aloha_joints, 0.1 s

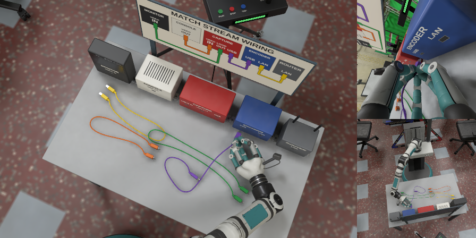R joints 34 72 62 89 75 76, 784 -196 54, 69 70 -19, -47 23 -85, 10, tips 0 -13 144, 11 -4 144, 7 9 144, -6 12 145, -12 -6 144. Torso joints 664. Base. Camera 388 -141 1403, 27 13 -95, 43 -91 0
[0.595, 1.262, 1.087, 1.557, 1.308, 1.329, 0.06, 0.000, -0.013, 0.144, 0.011, -0.004, 0.144, 0.007, 0.009, 0.144, -0.006, 0.012, 0.145, -0.012, -0.006, 0.144, 0.664, 0.000, 0.000, 0.000]

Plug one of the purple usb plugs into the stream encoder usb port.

[0.576, 1.239, 1.139, 1.576, 1.295, 1.300, 0.00, 0.000, -0.012, 0.143, 0.009, -0.003, 0.143, 0.006, 0.008, 0.143, -0.006, 0.008, 0.143, -0.010, -0.003, 0.143, 0.664, 0.000, -0.013, -0.002]
